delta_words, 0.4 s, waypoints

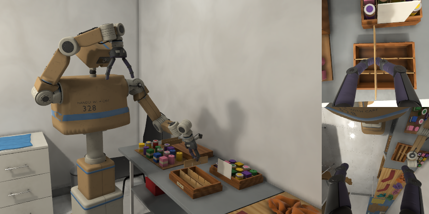R -210 132 1391, 8 99 -11, 80 0 61, 126, tips 0 -74 146, 0 74 147. L 221 635 1503, 35 92 20, 47 1 -88, 0, tips 0 6 145, 0 -7 146. Base. Camera 781, 0 21 98, 100 -1 0

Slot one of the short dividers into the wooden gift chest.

R right 0 tipaway 0 L right 14 down 16 near 90 cw 1t500473482i500541468 B500500500
